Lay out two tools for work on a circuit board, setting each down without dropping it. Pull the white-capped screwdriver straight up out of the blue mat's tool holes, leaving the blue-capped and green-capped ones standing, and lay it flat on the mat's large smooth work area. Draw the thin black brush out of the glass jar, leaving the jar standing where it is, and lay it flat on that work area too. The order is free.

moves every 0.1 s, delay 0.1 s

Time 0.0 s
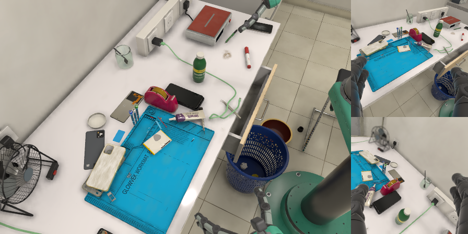C554 R549629450408538487472461587126t500425646i512574647m488574647e671578469 L531650296464547581591497542126t500575645i512426647m488426647e614593244

hold
R494504497t500506500i500494500m500494500
R485510491499499500500t500512500i500489500m500489500
R473518485498495500500i500489500m500489500
R463524479496491499500t500510499i500489499m500489499
R457528475495489499500t500507500i500489500m500489500
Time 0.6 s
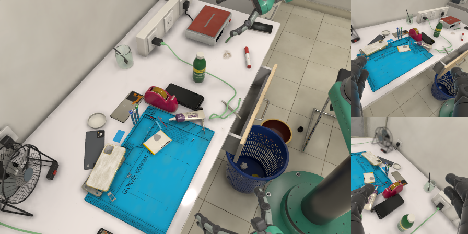C554 R541634445409538482467463587109t500436646i512563647m488563647e663581472 L531650296464547581590497542126t500575645i512426647m488426647e614593244

R456530473494487499500t500506500i500489500m500489500
R455530473493487499500t500505500i500488500m500488500
R455530472494487499500t500506500i500489500m500489500
R454531473494487499500t500507500i500489500m500489500e442536498
R454531474494488499500t500508500i500488500m500488500e441529490
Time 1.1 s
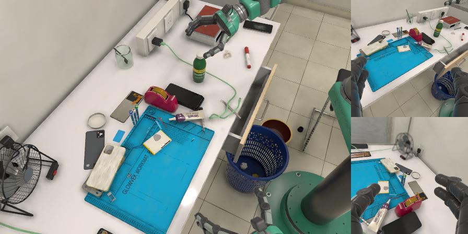C554 R517649431418537456446473580084t500445646i512546647m488546647e633599480 L531650296464547581590497543126t500575645i512426647m488426647e614593244

R456530474494488500500t500509500i500488500m500488500e440522483
R458527476494489500500t500509500i500488500m500488500e441518477
R460524478494490500500t500509500i500494500m500494500e446520474
R465522480495491500500t500509500i500495500m500495500
R470520482496492500500t500511500i500496500m500496500
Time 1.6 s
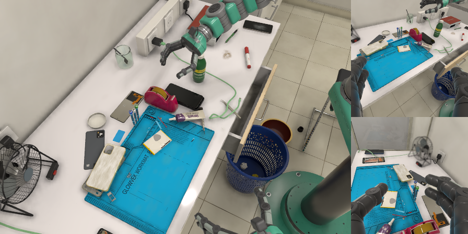C554 R495664418431532435428483568057t500458646i512532647m488532647e602611471 L531650296464547581590497543126t500575645i512426647m488426647e614593244

R472519484496493500500t500512500
R474517485496494500500t500504499i500495499m500495499e462521474
R475517485497494500500t500511497i500489497m500489497e462519478
R476517486497494500500t500502500i500499500m500499500e462521482
R475517487496494500500i500502501m500502501e463524484
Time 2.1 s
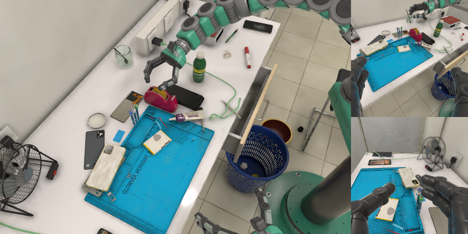C554 R481674410441529424419487558035t500471644i512524645m488524645e579622458 L531650296464547581590497543126t500575645i512426647m488426647e614593244

R474519487496494500500e462529486
R473521486497494500500e463533488
R473521487497495500500e467535490
R477519487
R482514491499499501500
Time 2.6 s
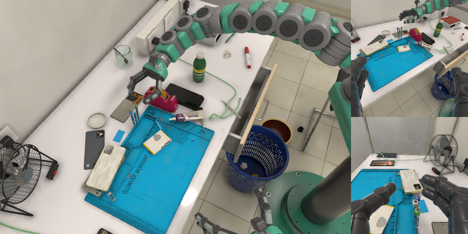C554 R467684402451525416413491548040t500471646i512527647m488527647e559638450 L531650296464547581590497543126t500575645i512426647m488426647e614593244

R491507496499500501500
L500500500
R500501500
hold
R500504500t500504500i500495500m500495500 L500500500
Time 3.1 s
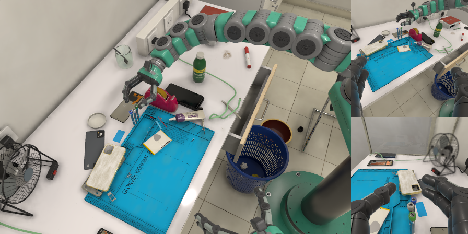C554 R464687401451524416413491548040t500470646i512527647m488527647e555645448 L531650296464547581591497542126t500575645i512426647m488426647e614593244

R498513500t500506500i500494500m500494500
R497523500
R497529501t500506500i500495500m500495500
R498529503t500504499i500496499m500496499
R499525503t500501500i500499500m500499500
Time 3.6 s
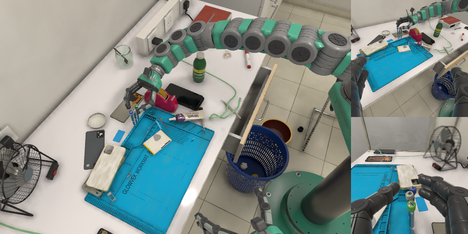C554 R463697401451524416413491548026t500477646i512521647m488521647e554653447 L531650296464547581590497542126t500575645i512426647m488426647e614593244

R499515502t500501500i500499500m500499500
R499506501
Rt500501500
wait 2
Rt500504500i500496500m500496500
Rt500505500i500495500m500495500
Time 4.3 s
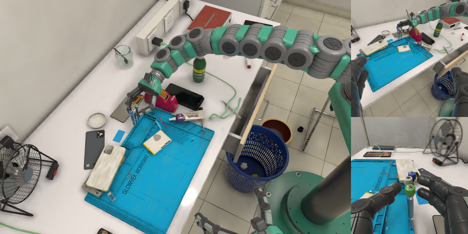C554 R463702402451524416413491548023t500479645i512520647m488520647e553659447 L531650296464547581590497542126t500575645i512426647m488426647e614593244

Rt500505500i500495500m500495500
Rt500505500i500494500m500494500
Rt500505500i500494500m500494500
Rt500505500i500494500m500494500
Rt500505500i500494500m500494500
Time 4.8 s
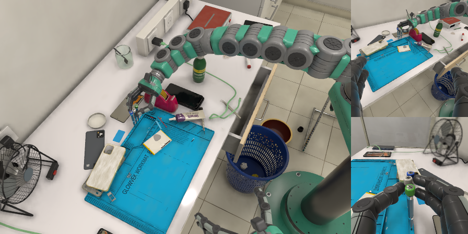C554 R463702402451524416413491548009t500486645i512513647m488513647e553659447 L531650296464547581590497542126t500575645i512426647m488426647e614593244

Rt500500499i500499500m500494500
Rt500502499i500497499m500498499
Rt500506498i500495498m500497498
Rt500509497i500494497m500496497
hold
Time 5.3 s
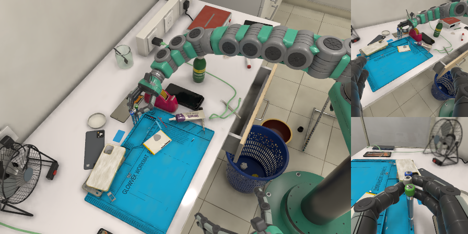C554 R463702402451524416413491548005t500487646i512510647m488509647e553659447 L531650296464547581590497542126t500575645i512426647m488426647e614593244

Ri500494497m500495498
hold
Ri500494498
hold
hold
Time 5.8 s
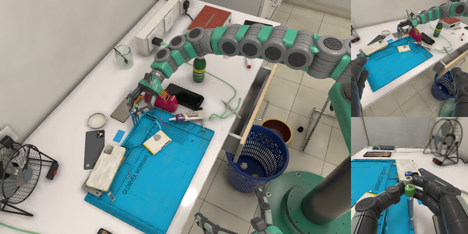C554 R463702402451524416413491548004t500488646i512510647m488509647e553659447 L531650296464547581590497542126t500575645i512426647m488426647e614593244

R500496501
R499491502
R499488502
R499488502
R500486501
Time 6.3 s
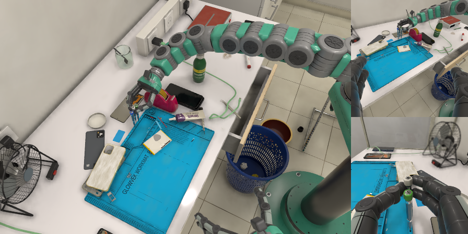C554 R462699402451524416413491548004t500488646i512510647m488509647e553657448 L531650296464547581591497542126t500575645i512426647m488426647e614593244

R500481500
R500470499
R500460500
R500453500
R500452499
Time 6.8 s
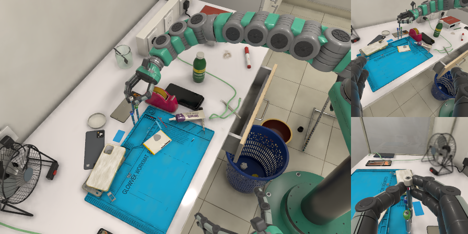C554 R462684403451524416413491549004t500488646i512510647m488509647e554647449 L531650296464547581591497542126t500575645i512426647m488426647e614593244

R500462499
R500473500
R500485501
R500495500
hold
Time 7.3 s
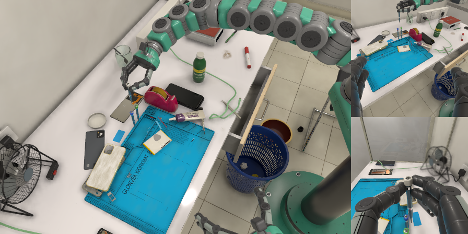C554 R462668402451524416413491549004t500488646i512510647m488509647e556634450 L531650296464547581591497542126t500575645i512426647m488426647e614593244

hold
R508500489503500500500
R516500476507500499500
R523503463515499497500e517456474
R526507458523499497500e519449465
R528513454527499497500e517447458
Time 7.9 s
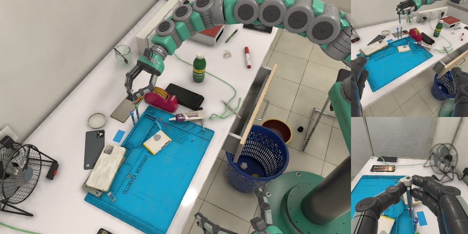C554 R468670393452533419413488547004t500488646i512510647m488509647e560623444 L531650296464547581591497542126t500575645i512426647m488426647e614593244

R529519455529498496500 L500500500
R528523456530498495500
R527528458530499495500
R526534460530499496500
R524536462530499496500e509495425
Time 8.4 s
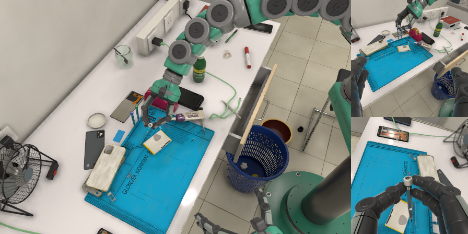C554 R483681370457571445410473534004t500488646i512510647m488509647e567601417 L531650296464547581591497542126t500575645i512426647m488426647e614593244

R523539463529499496500e508506426
R524547462531499496500e506518423
R520549463530499497500e503528425
R514549474527499497500e499538437
R510546482520499498500 L500500500
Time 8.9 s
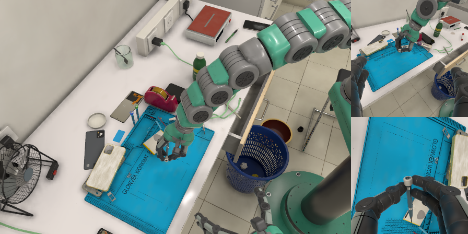C554 R494703352464592487407466516004t500488646i512510647m488509647e570606378 L531650296464547581591497542126t500575645i512426647m488426647e614593244

R506542491511500499500
R502529496
R501518499
R501508500
R501503500 L500500500
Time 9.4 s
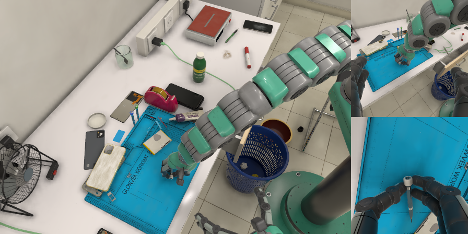C554 R496722347466594505406466509004t500488646i512510647m488509647e568621365 L531650296464547581590497542126t500575645i512426647m488426647e614593244

hold
hold
hold
R500499500t500507497i500495498m500496498
Rt500503499i500498499m500498499
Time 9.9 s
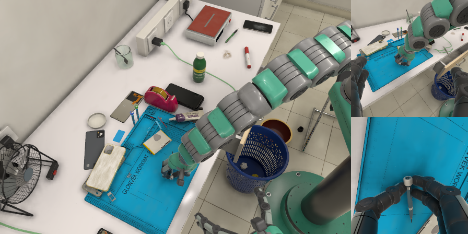C554 R497722347466594505406466509004t500488646i512510647m488509647e568622365 L531650296464547581590497542126t500575645i512426647m488426647e614593244

R500498500t500499500i500501500m500501500
R500497500i500501500m500501500
R500496500t500498500i500502500m500502500
R500497500t500498500i500502500m500502500
R500498500t500495500i500505500m500505500
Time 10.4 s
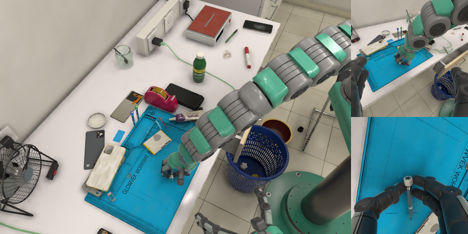C554 R497721347466594505406466509007t500486646i512512647m488510647e569621365 L531650296464547581591497542126t500575645i512426647m488426647e614593244

Rt500494500i500506500m500507500
Rt500496500
hold
hold
hold
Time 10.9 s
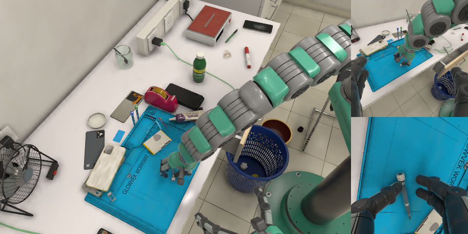C554 R497721347466594505406466509020t500481646i512518647m488517647e569620365 L531650296464547581590497542126t500575645i512426647m488426647e614593244

R499487502t500499500i500501500m500501500
R497473505t500493500i500507500m500507500
R492460513498502503500t500492500i500508500m500508500
R487454523496504506500
R482454532493507509500
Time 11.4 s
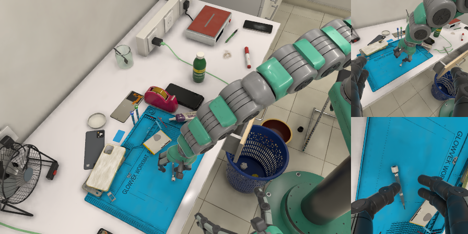C554 R495711350465594504407465510029t500476646i512522647m488522647e570613368 L531650296464547581591497542126t500575645i512426647m488426647e614593244

R479460539491509511500
R477466544490510513500
R476470547490510514500
R475475550490510514500
R473478551490510514500
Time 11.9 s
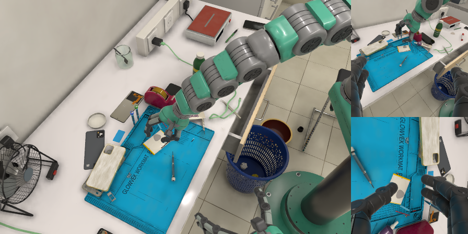C554 R484690371446584497419450531036t500473646i512526647m488526647e574599385 L531650296464547581591497542126t500575645i512426647m488426647e614593244

R473482551490509514500
R474486552491509514500
R473487553490510515500
R472489553490510515500
R473492554490510514500
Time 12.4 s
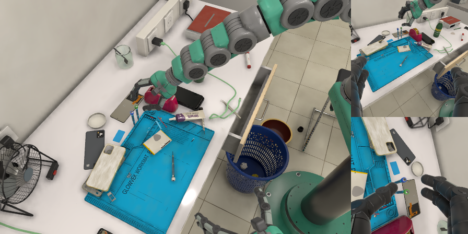C554 R469680399426567495441439553036t500473646i512526647m488526647e573597407 L531650296464547581590497542126t500575645i512426647m488426647e614593244

R473494554490510514500
R474496552490510515500
R474498552491510514500e492528536
R474499553491510514500e491531531
R474500554490510515500e489533527
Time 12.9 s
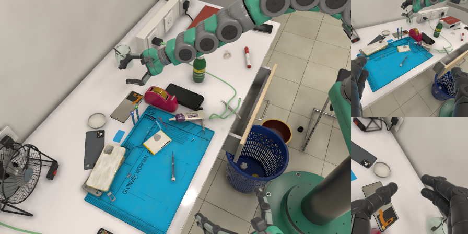C554 R456677427411546499468439573036t500473646i512526647m488526647e569608430 L531650296464547581590497542126t500575645i512426647m488426647e614593244

R474505555490510515500
R474507556491510515500
R476510556492509514500
R479513553493507511500
R484513542496504507500
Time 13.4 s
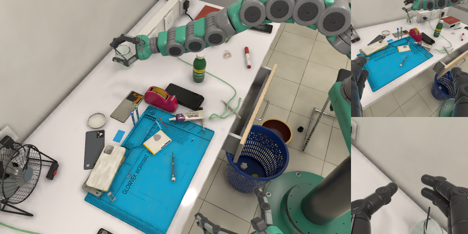C554 R442678457403524509495448586036t500473646i512526647m488526647e562626442 L531650296464547581590497543126t500575645i512426647m488426647e614593244

R489509529498502504500
R494507515
R498503505
hold
hold
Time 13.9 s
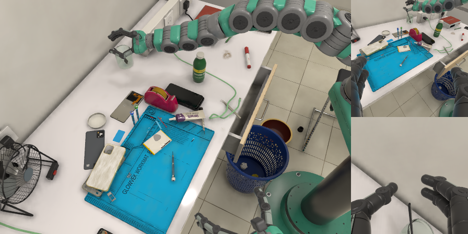C554 R438682471402518512502452588036t500473646i512526647m488526647e557636449 L531650296464547581590497542126t500575645i512426647m488426647e614593244

hold
hold
R500509505t500506500i500494500m500495500
R500520511
R502527515t500506500i500493500m500495500
R504528515t500505500i500495500m500494500
